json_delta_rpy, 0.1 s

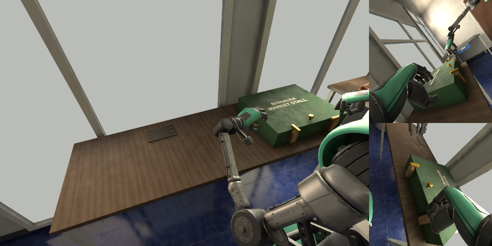R 362 -273 146, 4 4 -100, 71 71 6, 0, tips 21 44 80, 18 48 125, 6 43 74, -10 40 66, -22 38 60. L 420 136 179, 17 -65 -74, -20 72 -67, 45, tips 15 -17 125, 21 -77 126, 4 -77 125, -12 -77 122, -28 -79 109. Base. Camera -63 588 700, 75 -17 -63, -29 -95 -8

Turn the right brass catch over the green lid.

{"right": {"position": {"x": -0.3, "y": -0.8, "z": -5.4}}}
